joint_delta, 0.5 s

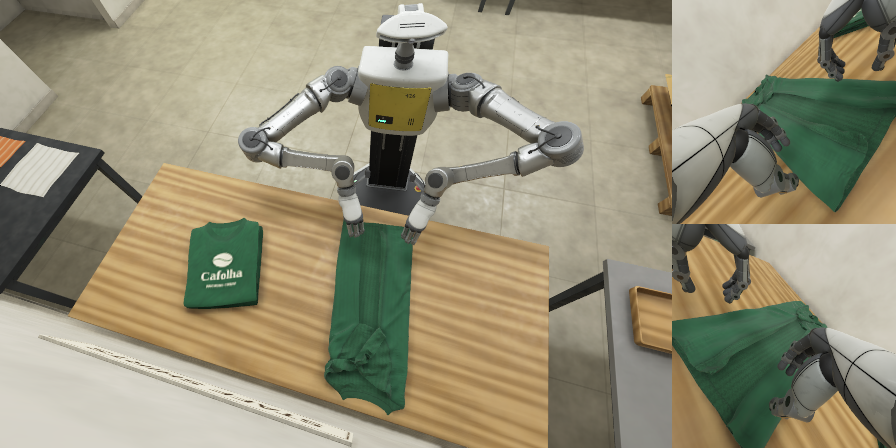R joints 66 58 -75 137 37 -74 78, 545 -97 97, 4 1 -100, 93 38 4, 43, tips 14 21 134, 25 80 135, 7 80 135, -11 81 132. L joints 97 62 -114 137 29 -54 101, 542 106 99, 4 -1 -100, -93 37 -4, 43, tips 14 -21 134, 24 -81 135, 6 -81 135, -11 -81 131. Torso joints 641. Base. Camera 1106 -6 1220, -44 -13 -89, -18 98 -6

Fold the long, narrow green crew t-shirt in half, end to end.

R501498500498502500499499t499500500i500500500 L499501500498500503499501t500500499i500500500m500500500 B450431518
